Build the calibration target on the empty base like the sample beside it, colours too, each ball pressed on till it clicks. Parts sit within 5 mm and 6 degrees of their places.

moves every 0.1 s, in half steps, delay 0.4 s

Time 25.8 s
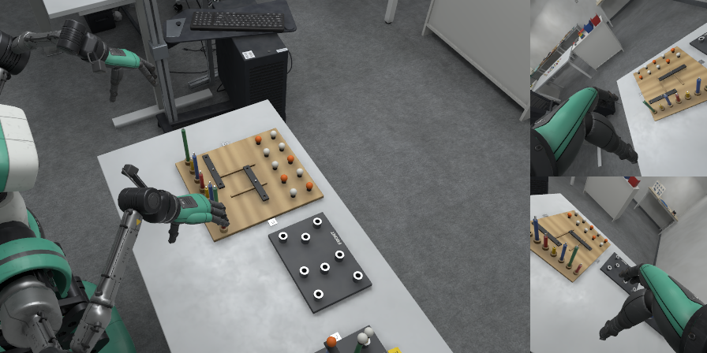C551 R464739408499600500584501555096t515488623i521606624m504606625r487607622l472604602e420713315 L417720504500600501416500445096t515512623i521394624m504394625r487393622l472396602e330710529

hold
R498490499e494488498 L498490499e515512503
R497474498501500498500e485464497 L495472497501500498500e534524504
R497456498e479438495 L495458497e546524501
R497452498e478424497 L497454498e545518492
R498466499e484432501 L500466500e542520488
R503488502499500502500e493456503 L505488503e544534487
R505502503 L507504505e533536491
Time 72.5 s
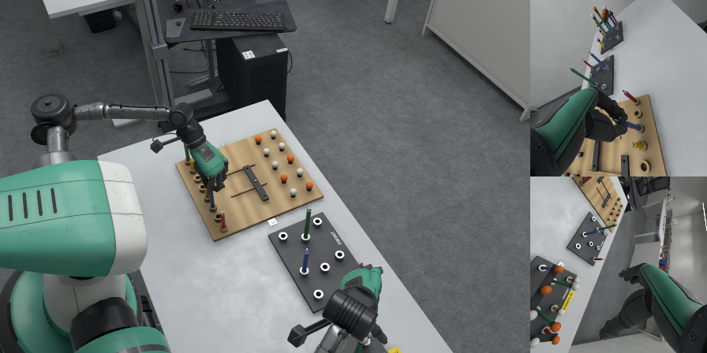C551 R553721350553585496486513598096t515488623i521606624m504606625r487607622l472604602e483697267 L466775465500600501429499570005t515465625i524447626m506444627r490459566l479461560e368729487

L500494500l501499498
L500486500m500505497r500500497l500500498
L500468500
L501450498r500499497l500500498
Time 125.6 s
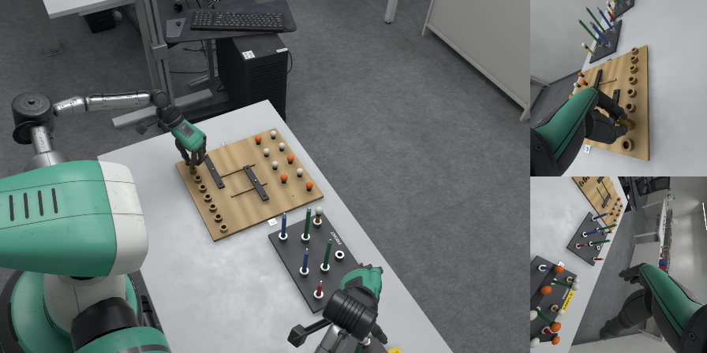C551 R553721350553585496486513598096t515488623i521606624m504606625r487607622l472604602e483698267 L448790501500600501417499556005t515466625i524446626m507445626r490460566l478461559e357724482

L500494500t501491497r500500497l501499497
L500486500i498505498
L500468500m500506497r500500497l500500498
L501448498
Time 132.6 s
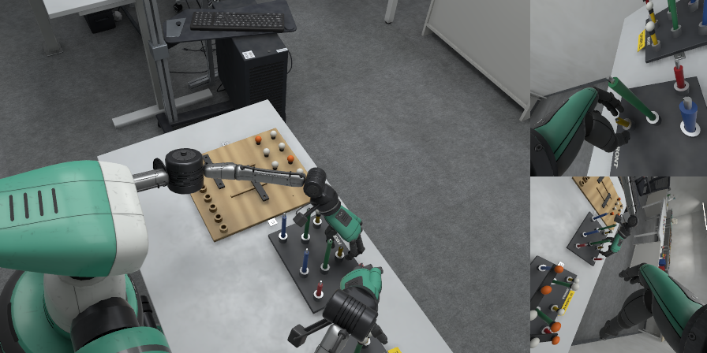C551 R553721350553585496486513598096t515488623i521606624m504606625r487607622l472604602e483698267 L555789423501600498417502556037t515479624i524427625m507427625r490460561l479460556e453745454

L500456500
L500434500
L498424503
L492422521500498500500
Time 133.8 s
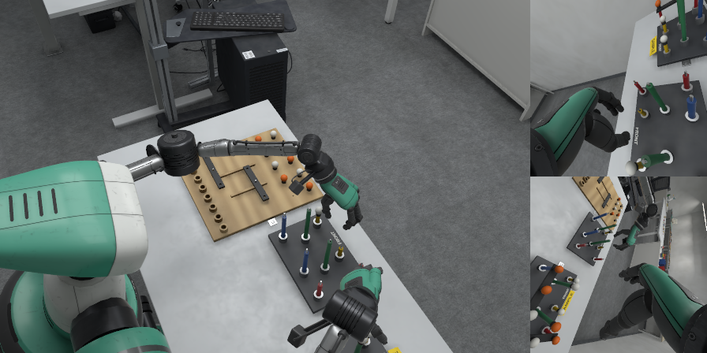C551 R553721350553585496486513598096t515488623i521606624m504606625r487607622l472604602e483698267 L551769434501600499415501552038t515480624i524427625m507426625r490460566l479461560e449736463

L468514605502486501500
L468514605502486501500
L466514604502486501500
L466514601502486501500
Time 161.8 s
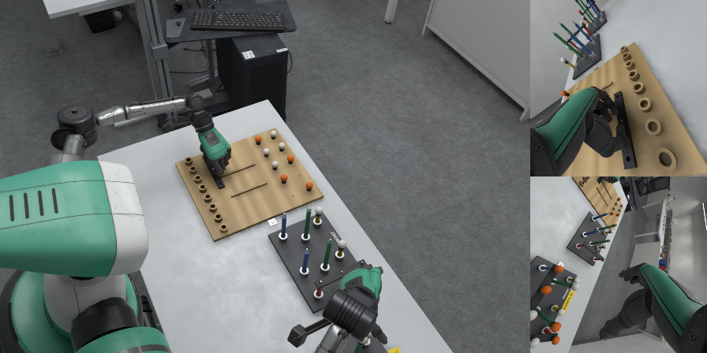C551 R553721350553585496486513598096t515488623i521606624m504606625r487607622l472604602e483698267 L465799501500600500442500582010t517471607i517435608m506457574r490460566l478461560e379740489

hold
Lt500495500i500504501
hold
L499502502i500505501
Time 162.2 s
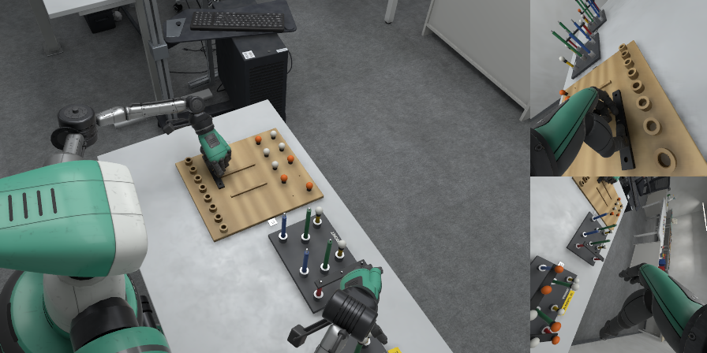C551 R553721350553585496486513598096t515488623i521606624m504606625r487607622l472604602e483697267 L465801501500600500442500581010t517471607i518436607m506457574r490460566l478461560e379740489

Lt500498500i500505500
Li500505500
Lt500502500i500505500
Lt500504500i500505501
L500502500t500503500i500504500
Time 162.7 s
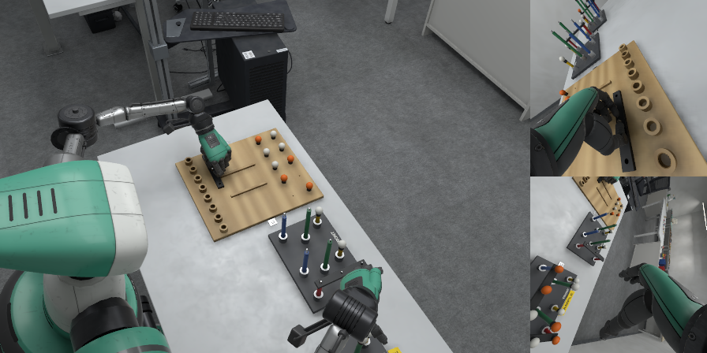C551 R553721350553585496486513598096t515488623i521606624m504606625r487607622l472604602e483697267 L465800501500600500442500581004t517467607i518439608m506457574r490460566l478461560e379740489

Lt500499499i500500499
Lt500494498i500501498m500500499r500500498l501500499
Lt501492497i501503498m500500497r500500497l501500497
Li501504498
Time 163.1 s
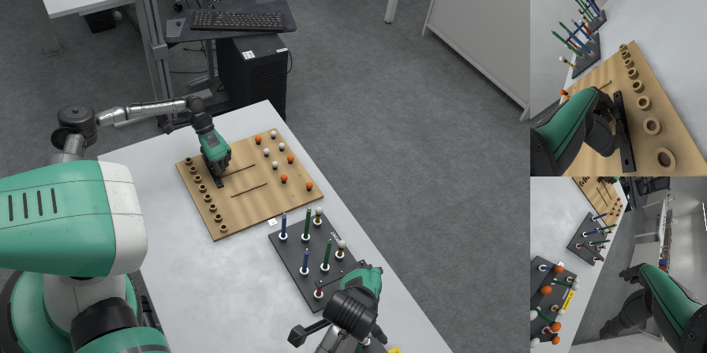C551 R553721350553585496486513598096t515488623i521606624m504606625r487607622l472604602e483697267 L465801501500600500442500581001t517467607i519445607m506457574r490460566l478461560e379740489

Lt501495498i501504499m500500497r500500497l501500497
Lm500500497r500500497l501499497
Li500505498m500500497
Lt500495498m500500497r500500497l500500498
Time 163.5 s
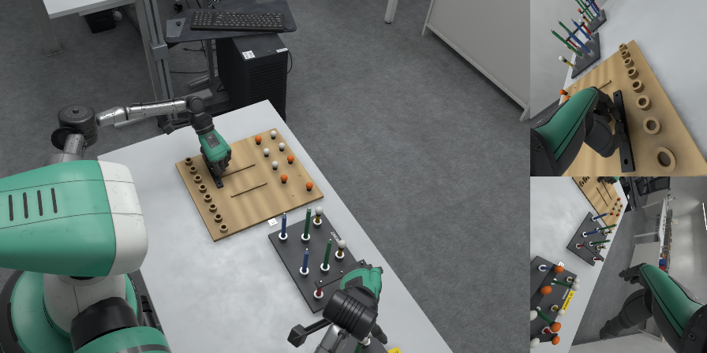C551 R553721350553585496486513598096t515488623i521606624m504606625r487607622l472604602e483697267 L465801501500600500442500581000t517466605i519447606m506457574r490460565l479461559e379740489

Lm500500497l500500498
Li501505498m500500497r500499497l500500498
hold
Lm500500497r500499498l500499498
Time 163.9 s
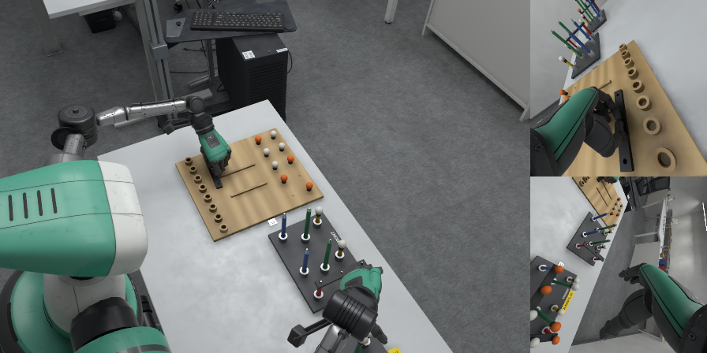C551 R553721350553585496486513598096t515488623i521606624m504606625r487607622l472604602e483697267 L465801501500600500442500582000t518464605i520448607m506457569r490460561l479460555e379740489

L500500500
L500498500
L500494500t501495498i501505497m500499499r500499499l500499499
L500492500
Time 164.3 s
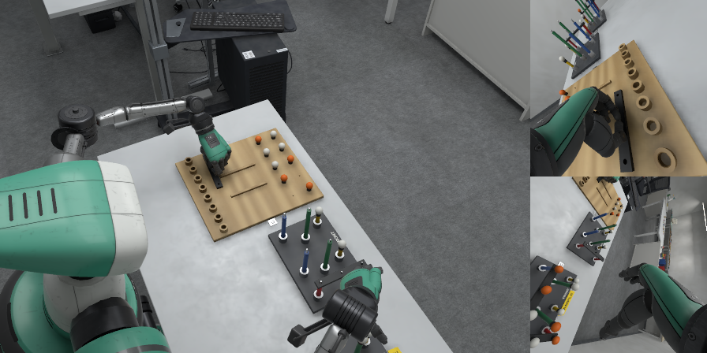C551 R553721350553585496486513598096t515488623i521606624m504606625r487607622l472604602e483697267 L465801501500600500442500582000t517464605i519448607m507457566r490459558l479460553e379740489

L500478500
L500458500t501494498i501506497m500499500r499498499
L513442495
L539438486500498500500
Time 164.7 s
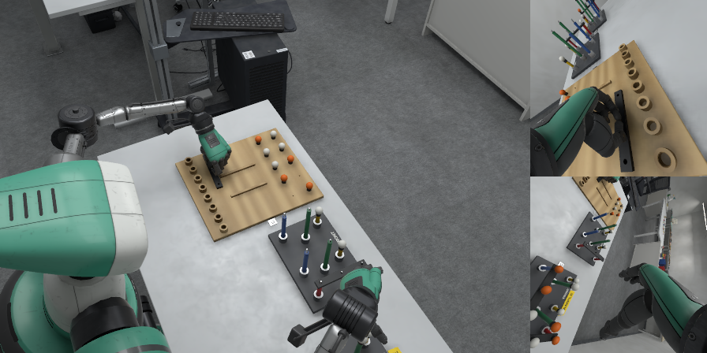C551 R553721350553585496486513598096t515488623i521606624m504606625r487607622l472604602e483697267 L465800501500600500442500581000t517464605i519448607m507457563r490459557l478459551e379740489

L568450472
L589468464500498500500
L590498463
L575528470500498500500
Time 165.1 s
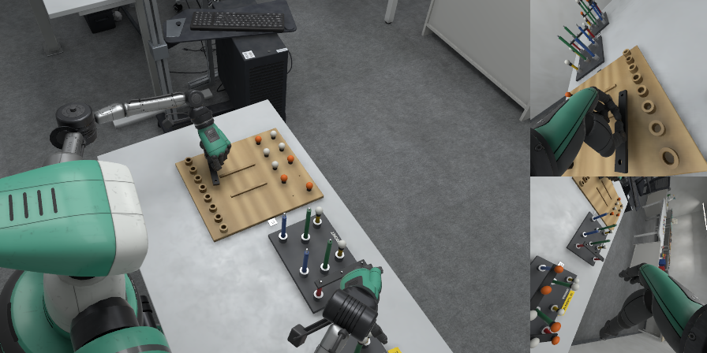C551 R553721350553585496486513598096t515488623i521606624m504606625r487607622l472604602e483697267 L466793501500600501442500581000t517464606i520449608m507455563r490457556l478458551e379738489

L547546482e542518495
L520548492e517512497
L504540498
L498530499
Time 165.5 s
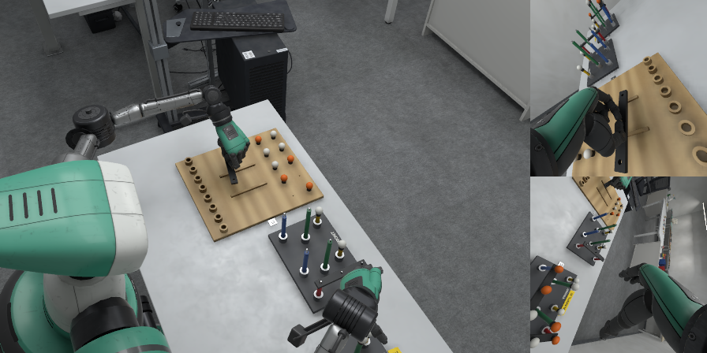C551 R554721350553585496486513598096t515488623i521606624m504606625r487607622l472604602e483697267 L481787495500600500441500581000t517464606i520449608m507455563r490457556l478458551e392742489

L500518500
L500508500
hold
hold
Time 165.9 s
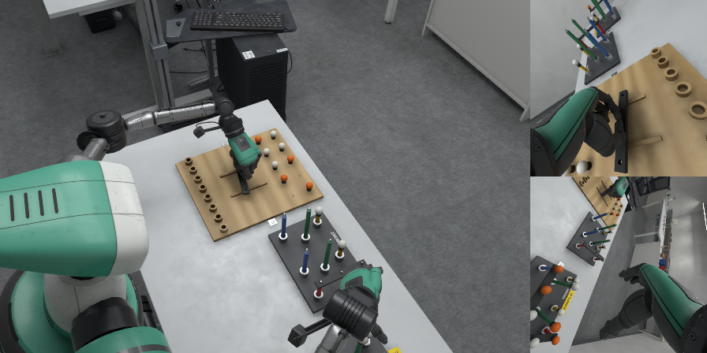C551 R554721350553585496486513598096t515488623i521606624m504606625r487607622l472604602e483698267 L488795492500600500440500580000t517464606i520449608m507455563r490457556l478458551e397745489

Lt501496498i500505497
Lt500499499i500502499
Lt500501500i500499500
Lt500501500
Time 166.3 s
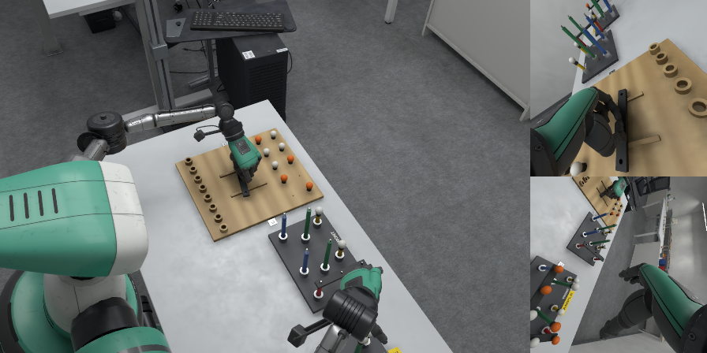C551 R553721350553585496486513598096t515488623i521606624m504606625r487607622l472604602e483698267 L488798492500600500441500580000t517464606i520449608m507455563r490457556l478458551e397746488

Lt500502500i500498500
Lt500503500i500497500
Lt501506500i500492500m500501502r500501501l500501501
Lt500510501i499486500m500501505r500501502
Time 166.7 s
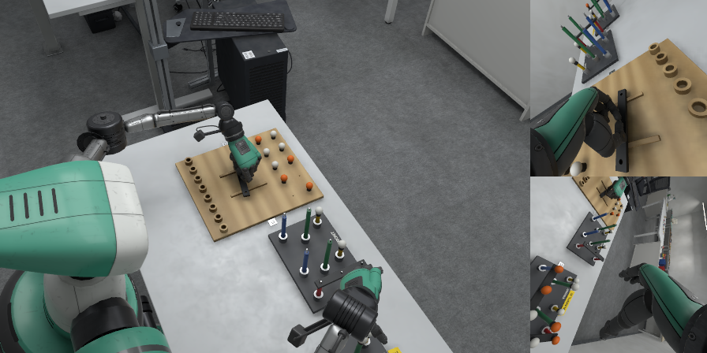C551 R553721350553585496486513598096t515488623i521606624m504606625r487607622l472604602e483698267 L488798492500600500441500580000t517465606i519448608m507455563r490457556l478458551e397746488

Lt499513501i498483500m500502507r500502506l500501504
Lt498511500i498486500m500501507r500501504l501501504
Lt499506500i498492500m500500506r500501507l501501506
Lt500501500r500501505
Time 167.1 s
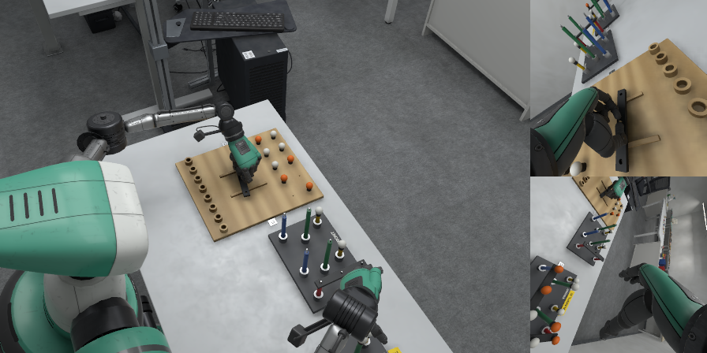C551 R553721350553585496486513598096t515488623i521606624m504606625r487607622l472604602e483698267 L488798492500600500440500580002t517467606i519446608m507455563r490457556l478458551e397746488

Lm500500502r500501504l501501504
Ll500500502
L500496500m500500501r500500501
L500480500t500500499
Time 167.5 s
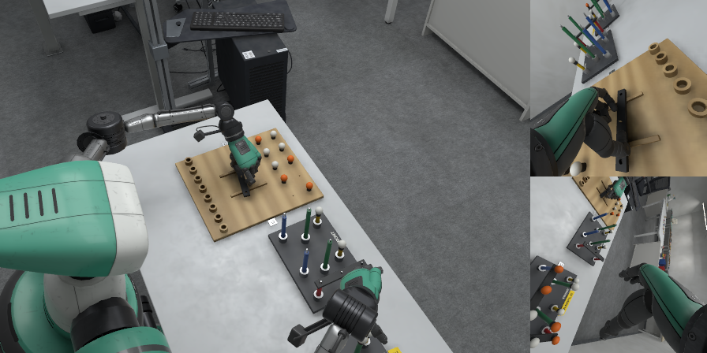C551 R553721350553585496486513598096t515488623i521606624m504606625r487607622l472604602e483698267 L488798492500600500440500580024t516481607i518427608m507457571r490459561l478460555e397746488

L500462500
L500454500
L500458500
L499474502
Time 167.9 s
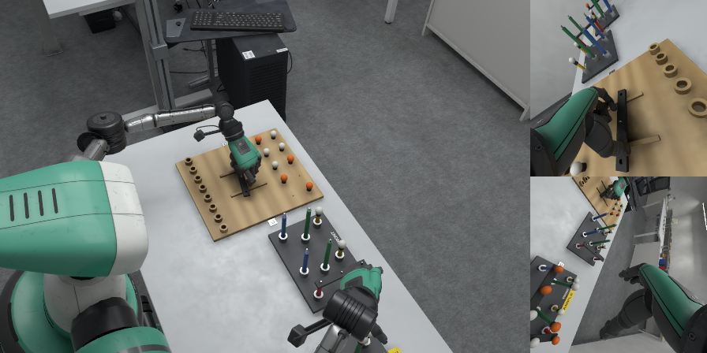C551 R553721350553585496486513598096t515488623i521606624m504606625r487607622l472604602e483698267 L488798492500600500440500580025t516481607i517426608m507457574r490460566l478461559e397746488

hold
L500498500
hold
hold
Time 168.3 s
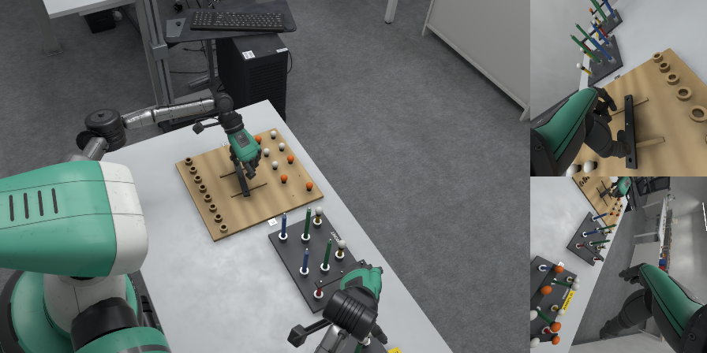C551 R553721350553585496486513598096t515488623i521606624m504606625r487607622l472604602e483698267 L488790492500600500440500580025t516481606i517426608m507457574r490460566l478461559e397744489

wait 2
Lt501502504i500496505m499500504
Lt502509513i501487515m499495523
Lt500520517i503476516m498477542
Lt501527512i505475510m498445544
Lt500522504i505486503m498446527
Lt498511500i505493499m503462507
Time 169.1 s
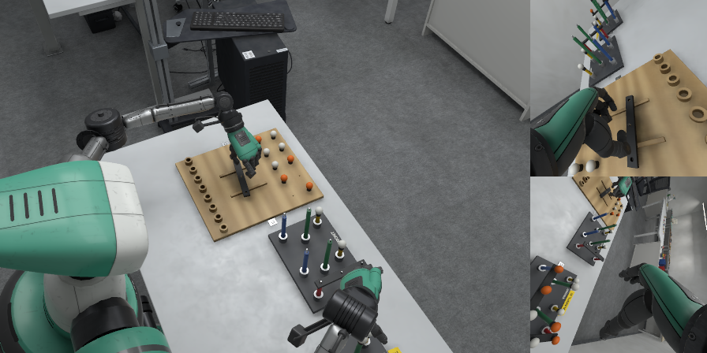C551 R553721350553585496486513598096t515488623i521606624m504606625r487607622l472604602e483698267 L488789492500600500440500580026t516481607i517425609m506457575r490460566l478461559e397744489

Lt497505499m503483500
Lt498502500
hold
hold
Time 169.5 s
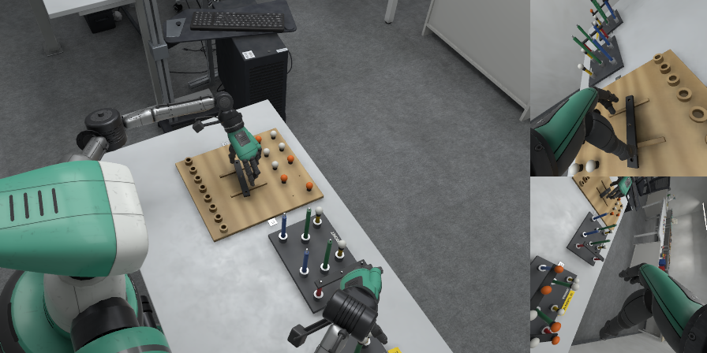C551 R553721350553585496486513598096t515488623i521606624m504606625r487607622l472604602e483698267 L488789492500600500440500580089t518507624i521396625m504411625r490460566l478461559e397744489

hold
L498496499t500499500i500499500m500501500
L498482499500498500500t500494501i500504500m500506500
L498466499500494500500t500489501i500510500m500512500
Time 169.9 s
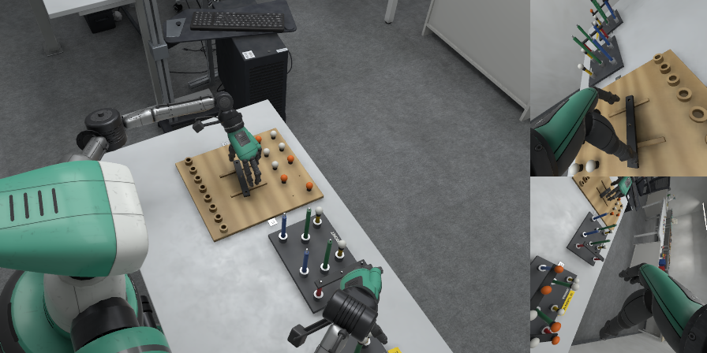C551 R553721350553585496486513598096t515488623i521606624m504606625r487607622l472604602e483698267 L488789492500600500441500580096t515512623i524397625m506394625r490460566l478461559e397744489

L500470500500482500500t500485501i500511500m500512500
L500486497500472500500t500486500i500510499m500512500
L500498497498464499500t500487500i500511500m500512500
L500500497498464499500t500486500i500512500m500512500
L498500499500464500500t500487500i500513500m500512500
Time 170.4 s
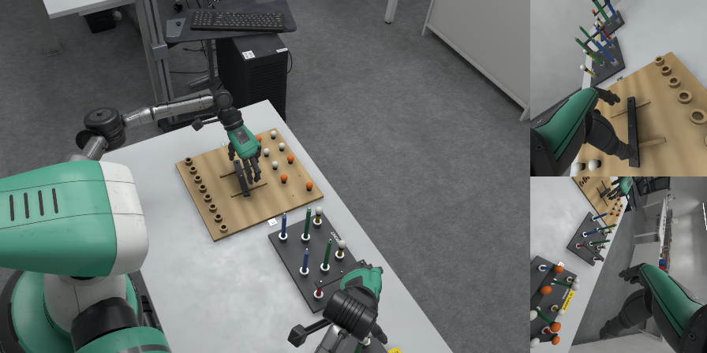C551 R553721350553585496486513598096t515488623i521606624m504606625r487607622l472604602e483698267 L487786492500600500439500579090t515507624i524403626m506400625r490460566l478461559e396743489

L498500496500464500500t500495500i500505500m500510500
L498500496500462500500t500497500i500505500m500505500
L500500497501462498500t500502500i500501500m500501500
L500500497500464500500t500489499i500507499m500505499r500500499l501500499
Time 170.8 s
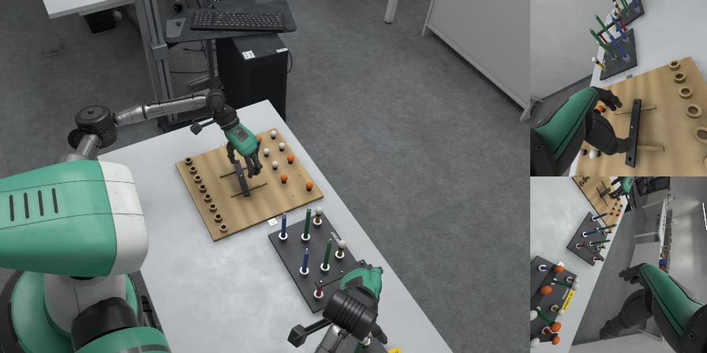C551 R553721350553585496486513598096t515488623i521606624m504606625r487607622l472604602e483698267 L488784492500600500423500564058t515489624i524417625m506415625r490460566l478461559e390741490

L500500497500464500500t500499500i500501500m500502500r501500500l501500500
L500500497500464500500t500492499i500504499m500504499r500500499e478484499
L498500496500464500500t500503500i500498500m500499500r500500501
L498500496498462499500
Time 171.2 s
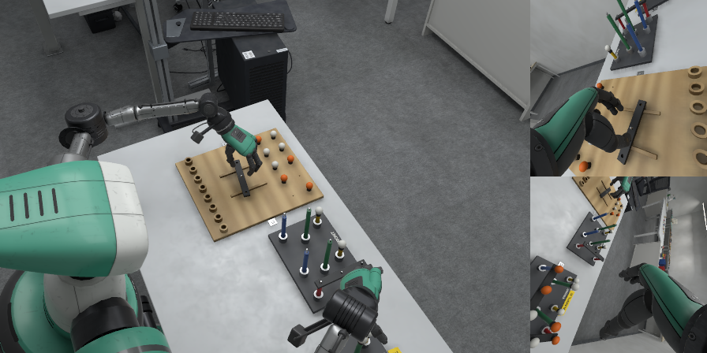C551 R553721350553585496486513598096t515488623i521606624m504606625r487607622l472604602e483698267 L487784491500600500409500541044t515483624i524425625m506424625r490460566l478461559e384739490

L500500497498462499500m500498501
L500500497500464500500
L500500497500464500500
L498502499500464500500
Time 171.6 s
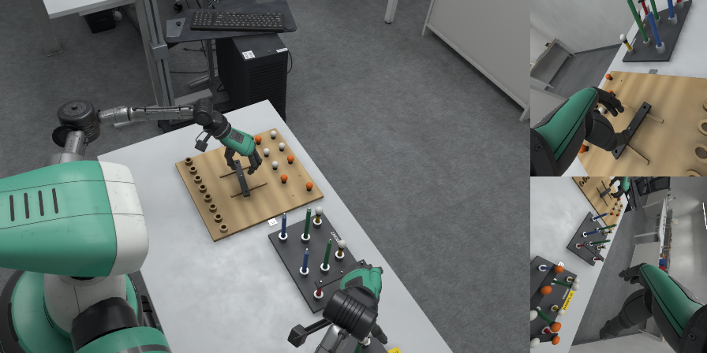C551 R553721350553585496486513598096t515488623i521606624m504606625r487607622l472604602e483698267 L487785491500600500401500517034t516477624i524428625m506428625r490460566l479461559e380737489

L498506499500466500500
L498520496500478500500
L500534497
L498528499
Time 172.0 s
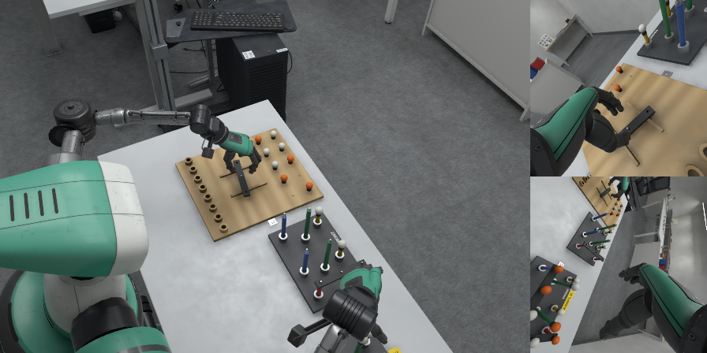C551 R553721350553585496486513598096t515488623i521606624m504606625r487607622l472604602e483698267 L487785490500600500400500491040t515480624i524426625m506426625r490460566l479461559e378736489

hold
hold
hold
hold
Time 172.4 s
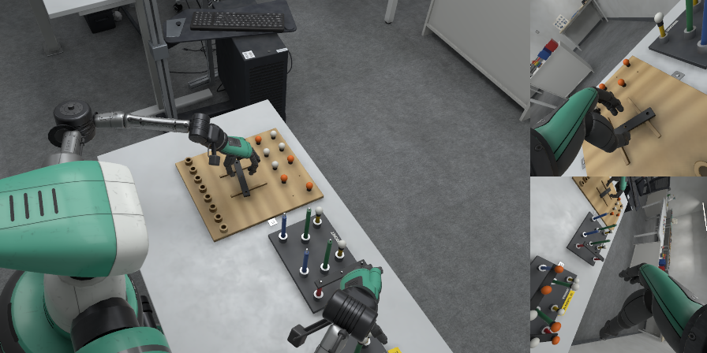C551 R553721350553585496486513598096t515488623i521606624m504606625r487607622l472604602e483698267 L487789490501600500403500475040t515480624i524426625m506426625r490460566l479461559e378737489

L502514501502498501500t500498501i500502501m500503500
L502528501t500495501i500504501m500505500
L500536500t500495500m500505500
L500532500t500494500i500506500m500505500
L498520499t500495500i500507500m500505500
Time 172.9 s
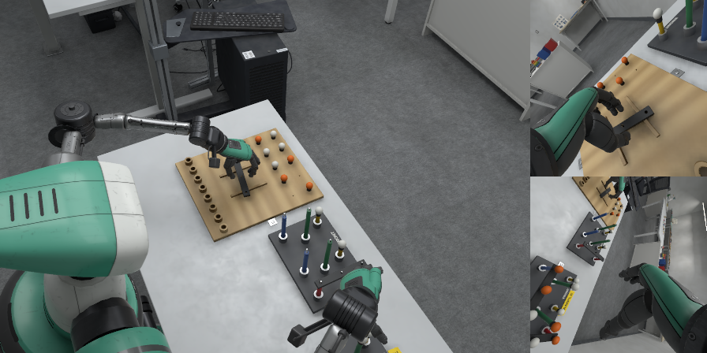C551 R553721350553585496486513598096t515488623i521606624m504606625r487607622l472604602e483698267 L487790490501600500403501475040t515480624i524426625m506426625r490460566l479461559e378737489

Lt500496500i500507500m500505500
L500500500t499495500i500507500m500506500
Lt499495500i500507500m500506500
Lt500495500i500507500m500506500
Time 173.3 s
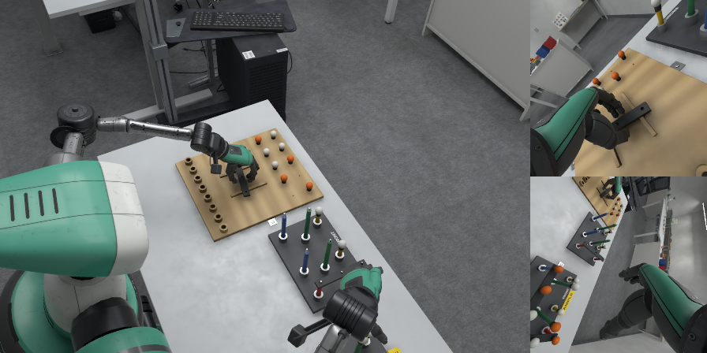C551 R553721350553585496486513598096t515488623i521606624m504606625r487607622l472604602e483698267 L487797490500600501403500474028t516474625i524432626m506432626r490460566l479461559e379739489

Lt500498499i500503499m500501499
Lt501493498i499504498m500502498r500500499l500500499
Lt501488496i499505497m500504497r500500497l500500497
Lt502486496i499506498
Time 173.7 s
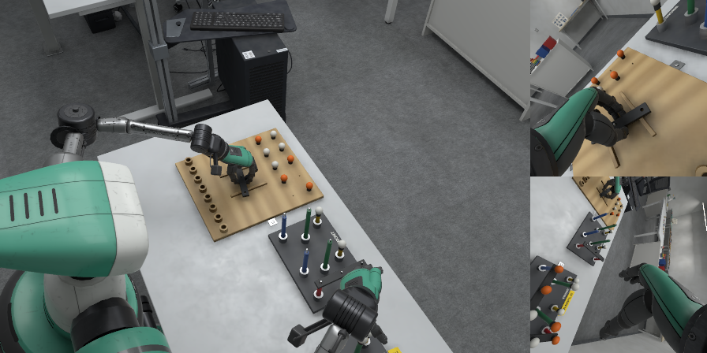C551 R553721350553585496486513598096t515488623i521606624m504606625r487607622l472604602e483698267 L487797490500600501403500474017t515471625i524439626m506438626r490460566l479461559e379739489

L500498500m499505498r500500497
L500494500i499507498r500500497l501499498
L500486500t501488497l501499498
L500464500r500500497l501499498
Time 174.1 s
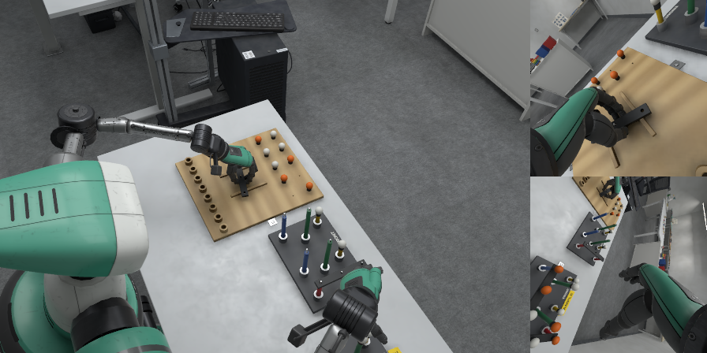C551 R553721350553585496486513598096t515488623i521606624m504606625r487607622l472604602e483698267 L487797490500600501403500474016t515470624i524440626m507439625r490460564l479461558e379739489

L500442500r500500497l500500498
L500412500
L502394497r500499497l500500498
L510386482
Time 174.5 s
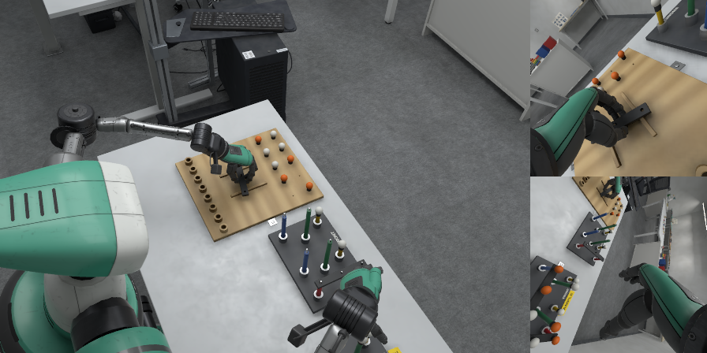C551 R553721350553585496486513598096t515488623i521606624m504606625r487607622l472604602e483698267 L487796490500600501403500474016t515470624i524440626m506438625r490460561l479460555e379739489

L521396463499498502500e537486506
L535422436499496502500r499499499l500499499
L548452414502492501500
L556476400502490501500
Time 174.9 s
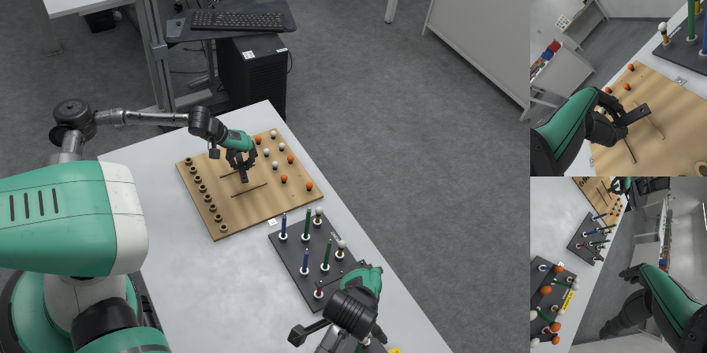C551 R553721350553585496486513598096t515488623i521606624m504606625r487607622l472604602e483698267 L487778490500600501403500474016t515470624i524440626m506438625r490459558l479460553e379736489

L558486397500490500500t502488497r500499499l500499499
L556490395500492500500
L556490395500492500500
L556490395500492500500e604500470
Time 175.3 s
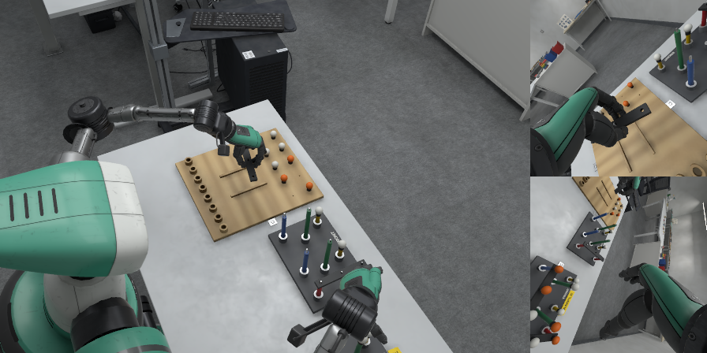C551 R553721350553585496486513598096t515488623i521606624m504606625r487607622l472604602e483698267 L495764476500600501404500470016t515470624i524440626m506438625r490458557l478459552e389735490

L556492395498492499500e602494462
L555490397500492497500e601494454
L555492397501492498500e600494445
L557492398500490500500e598490437
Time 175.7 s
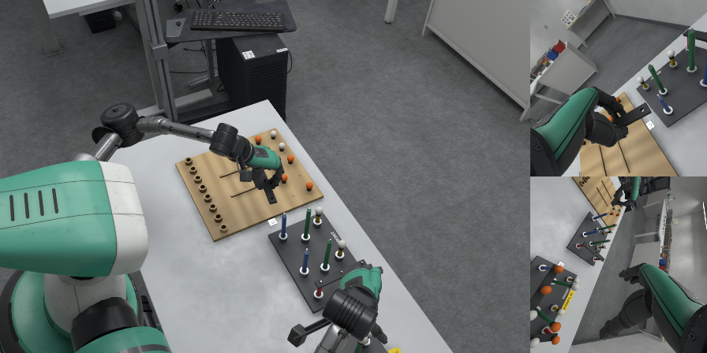C551 R553721350553585496486513598096t515488623i521606624m504606625r487607622l472604602e483698267 L505762458499600501406500465016t515470624i524440626m506438625r490458556l478458551e410738488

L552494405500492500500
L534512434500494500500
L515530469
L503528492
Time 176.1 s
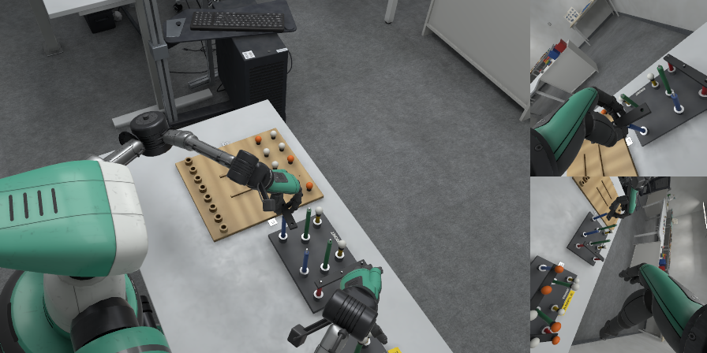C551 R553721350553585496486514598096t515488623i521606624m504606625r487607622l472604602e483697267 L518760434500600501409500459016t515470624i524440626m506438625r490458556l478458551e430737479

hold
hold
hold
L500502500501496498500i498508497r500499500
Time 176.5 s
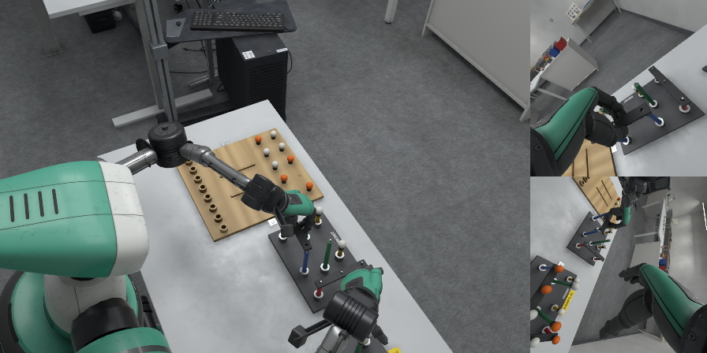C551 R554721349553585496486513598096t515488623i521606624m504606625r487607622l472604602e483698267 L524763423499600501410500455016t515470624i524440626m506438625r490458556l478458551e443737469

L500504500501492498500
L500508500
L500510500502496501500
L500514500
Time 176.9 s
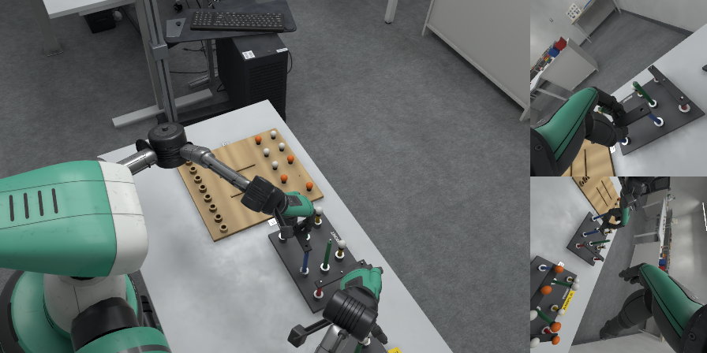C551 R553721350553585496486513598096t515488623i521606624m504606625r487607622l472604602e483698267 L524764423500600501410500455016t515470624i524440626m506438625r490458556l478458551e443737469

L498514499
L498518499
L500520500
L500514500
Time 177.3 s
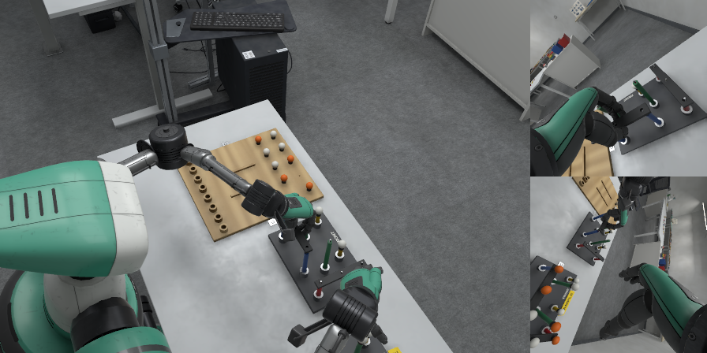C551 R553721350553585496486513598096t515488623i521606624m504606625r487607622l472604602e483698267 L525766423500600502412501452016t515470625i524440625m506439625r490457556l478458551e443738469

hold
hold
Lt501491497i499505498m500503499
Lt500497500i500502500m500501500
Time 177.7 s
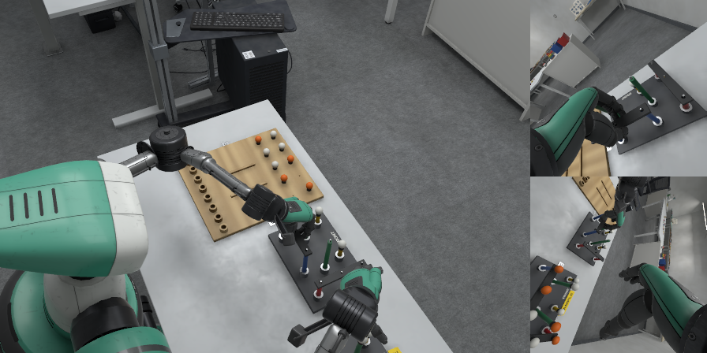C551 R553721350553585496486513598096t515488623i521606624m504606625r487607622l472604602e483698267 L525770423500600502412501452016t515470625i524440625m506439625r490457556l478458551e443740469

Lt500501500i500499500m500499500
Lt500501500i500499500m500499500
Lt500502500i500498500m500498500
Lt500502500i500498500m500497500
Lt500505500i500493500m500494500r500501501l500501501
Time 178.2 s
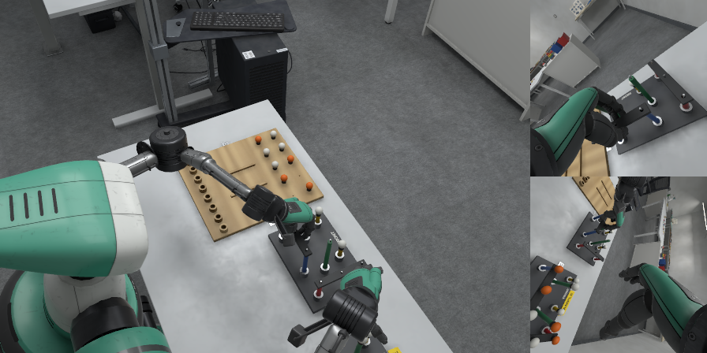C551 R553721350553585496486513598096t515488623i521606624m504606625r487607622l472604602e483698267 L525770423500600502412501452017t515471625i524439626m506438625r490457556l478458551e443740469

Lt500508500i500489500m500491500r500500503
Lt500506500r500501504l501502505
Lm500495500r500503505l500501503
Lr500502506l501502506
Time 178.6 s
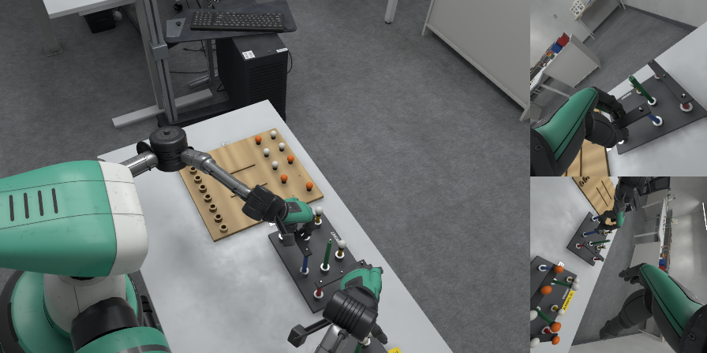C551 R553721350553585496486513598096t515488623i521606624m504606625r487607622l472604602e483698267 L525770423500600502412501452022t515473625i524437626m506436625r490457556l478458551e443740469

hold
Lr500499503l501501504
Lr500500502
hold
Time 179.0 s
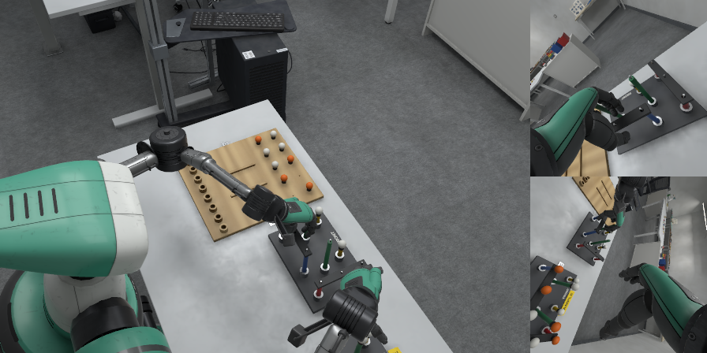C551 R553721350553585496486513598096t515488623i521606624m504606625r487607622l472604602e483698267 L525770423500600502412501452038t514480625i524427626m506427625r490460561l478460555e443740469

hold
L499496502
L499478502
L500456500
L500430500e508464499
L500418507e506456499
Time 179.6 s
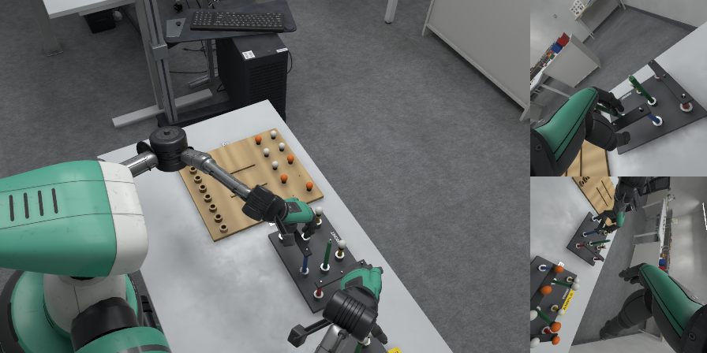C551 R553721350553585496486513598096t515488623i521606624m504606625r487607622l472604602e483698267 L525770423500600502412501452039t514480625i524427626m506427625r490460566l479461559e443740469

L497432539500498500500
L494460571500496500500
L492492599500494500500
L491510606498494499500
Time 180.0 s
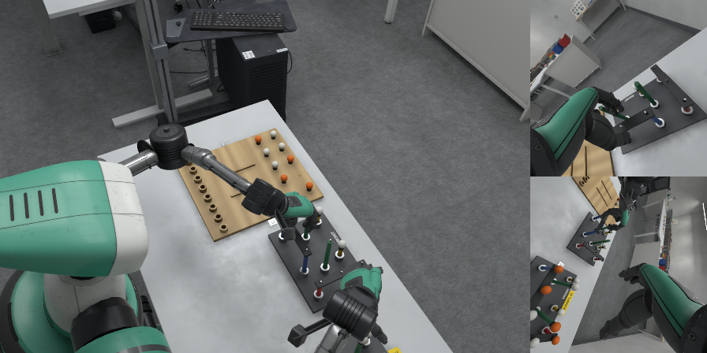C551 R553721350553585496486513598096t515488623i521606624m504606625r487607622l472604602e483698267 L525762423500600502412501452039t514480625i524427626m506427625r490460566l479461559e444737468

L491520606498494499500
L491520606500494500500e446506538
L491518606500494500500
L491520606500494500500
